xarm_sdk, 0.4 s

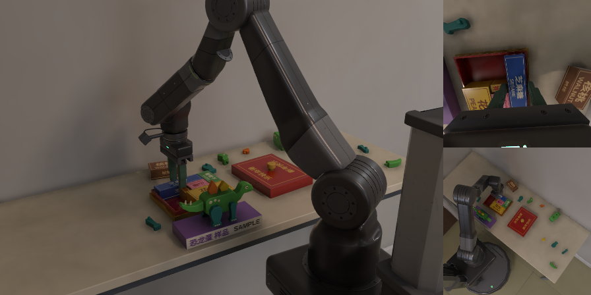R 537 199 898, 1 0 -100, 99 13 1, 45. Base. Camera -535 548 1457, 84 -38 -38, -42 -91 -2
arm.set_servo_cartesian([537.2, 198.7, 898.0, 179.6, -0.1, 97.6])
arm.set_gripper_position(350)
base.move(0.0, 0.0, 0.0)

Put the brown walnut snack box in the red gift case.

arm.set_servo_cartesian([548.1, 196.7, 920.0, 179.7, 0.0, 95.6])
base.move(0.0, 0.1, 0.0)
